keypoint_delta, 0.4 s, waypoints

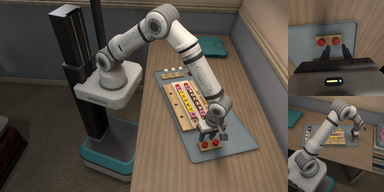R 289 753 470, 0 100 0, -97 0 -23, 39. Base. Camera 826, 0 71 70, 100 -1 0

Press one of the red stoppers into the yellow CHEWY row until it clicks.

R501500491501500498501500498 B500500500
